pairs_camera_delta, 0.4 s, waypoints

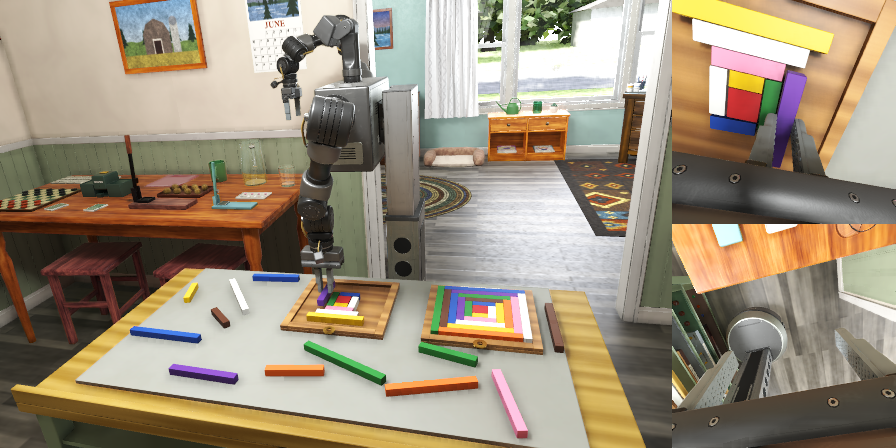R -186 -477 2090, 8 93 35, 27 -36 89, 110. L -29 180 1350, 8 93 35, -96 -2 28, 18. Base. Camera 711, -8 -93 -35

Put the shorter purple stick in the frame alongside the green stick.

R: position x=+0 y=+0 z=+0 | L: position x=+0 y=+17 z=+4 grip=-10 | base forward=+0 left=+0 turn_left=+0.0
